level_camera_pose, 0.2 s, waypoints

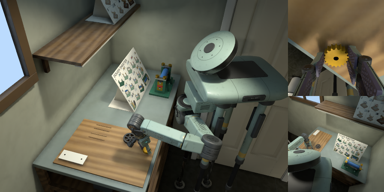R 44 1048 886, 24 96 16, -55 0 84, 42. Base. Camera 1082, 2 61 79, 100 -3 0
R511762471524596516445500584042 B500500500

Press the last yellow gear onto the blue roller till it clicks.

R510761472524596516445500584033
